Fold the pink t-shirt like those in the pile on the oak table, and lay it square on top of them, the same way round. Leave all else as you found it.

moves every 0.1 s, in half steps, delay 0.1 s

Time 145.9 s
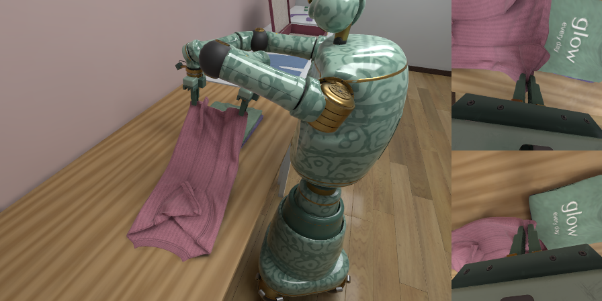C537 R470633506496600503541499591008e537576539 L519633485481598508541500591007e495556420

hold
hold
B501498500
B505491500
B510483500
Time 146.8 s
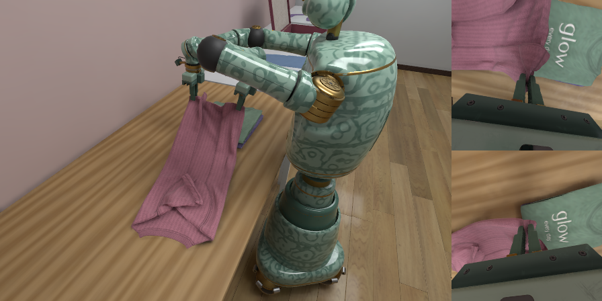C537 R467633520496600503541499591008e534576550 L516633498481598508541500591007e493556432

B516473500
B513479500
B508487500
B503493500
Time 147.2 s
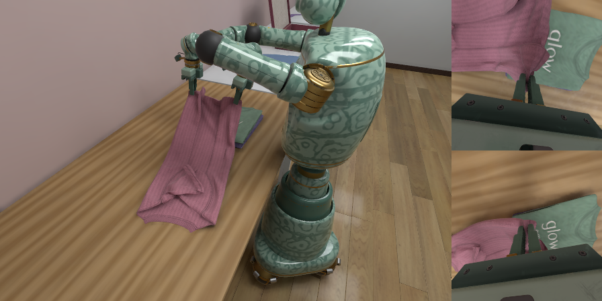C537 R465633532496600502541500591008e532576563 L514633511481598508541500591007e491556445

B500487500
B500475500
R504498510499502501500 B500465500
R502500510 B500462500
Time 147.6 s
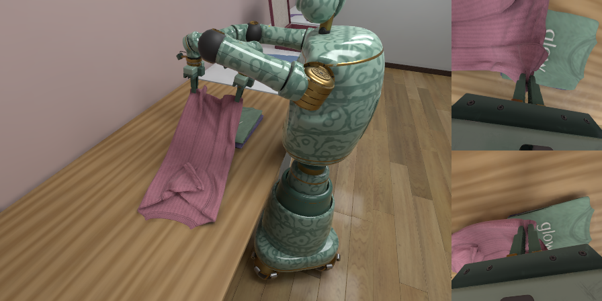C537 R468633539496600503541499591008e534576570 L517633517481598509541500591007e493556452

B500468500
B500481500
hold
hold
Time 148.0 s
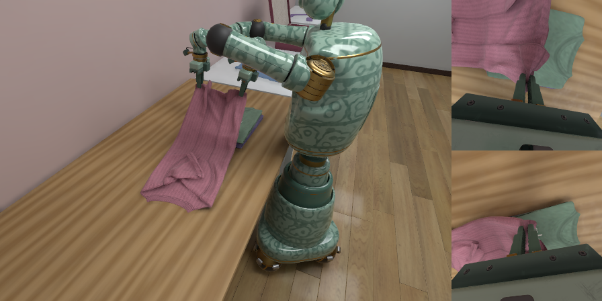C537 R472633551495600502541500591008e539576582 L521633529481598508541501591007e497556464

hold
hold
hold
hold
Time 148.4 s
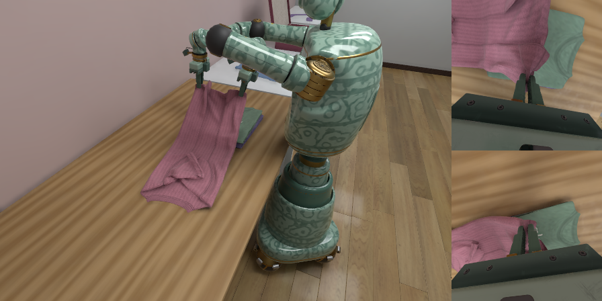C537 R472633550495600502542500591008e539576582 L521633528481598508541500591007e497556464

hold
hold
hold
hold
R510500504 L511500503
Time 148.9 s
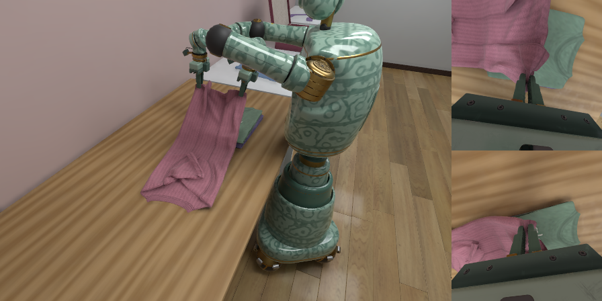C537 R472633550495600503541500591008e539576582 L521633528481598508541500591007e497556464

R521500507 L521500507
R533500512 L528500511
R537502514 L534502514
R537504516 L536506518
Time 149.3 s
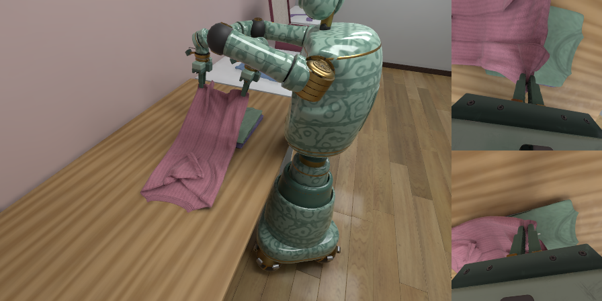C537 R476633552495600503541500591008e541575588 L524633530481598508541500591007e499556467

R534508519 L534508519
R529512522499500499500 L529510522
R523516525499500496500 L526514525
R522520527 L522522527501500501500
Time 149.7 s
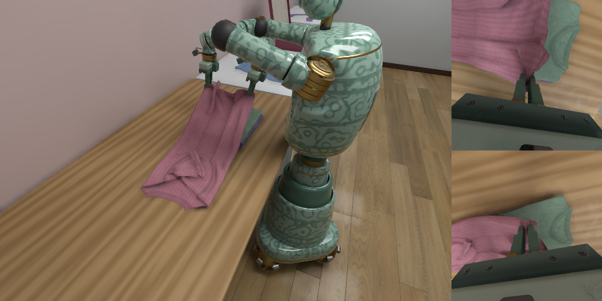C537 R483636556495600502541500591008e545576597 L532636535481598508541500591007e502556477

R520526525 L519528527
R520530525499498499500 L520530525501498501500
R517534525499498496500 L519532527
R513534524 L516534527
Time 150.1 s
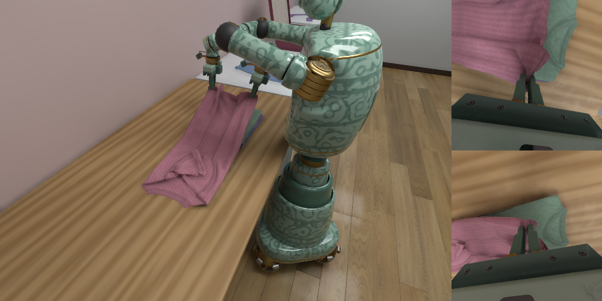C537 R487641562497600501541500591008e548578602 L536641540480598508541500591007e505559484

R512534522 L513534524501500501500e509536528
R512534522499498499500 L512534522e510534527
R510534521 L510534524501498501500
R509534520 L510534524
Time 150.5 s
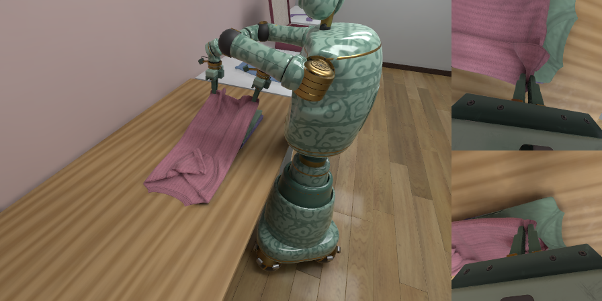C537 R490649567499600501540500592008e551583605 L538649545479597509540500592007e507566490

R509536517500498500500 L510534521
R507534515 L507534518501500501500
R506532514 L506532517503498503500
R503526511501500499500 L506526514
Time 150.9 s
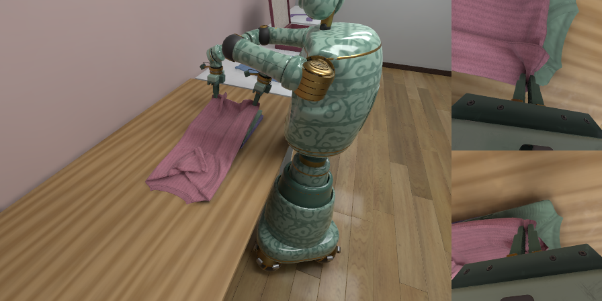C537 R491657571499600500539500592008e553588607 L540657550478597508539501592007e510572496

R502520507 L503520508
R500510503 L501510504
hold
hold
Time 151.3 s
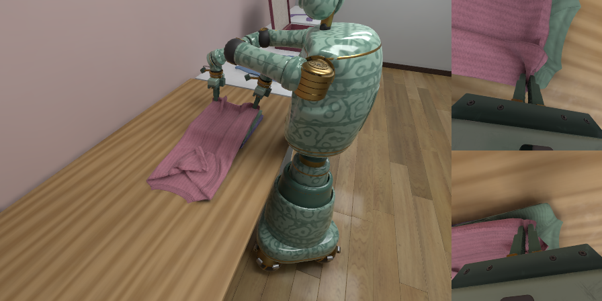C537 R491661573500600501539499592008e553591607 L541661552478597509538500592007e512575498

hold
hold
R503508503499498499500 L501508501
R503516506 L504516504
R503522506499500501500 L506520506e501526504
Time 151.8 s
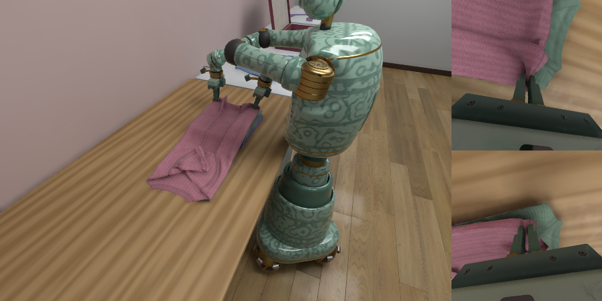C537 R492662573501600500538500592008e553591607 L541663553478597509538500592007e512576498

R503522506 L506520506e497534497
R503520506 L503520506e499536499
R504518504 L504520504e501530501
R503512503 Le500518500
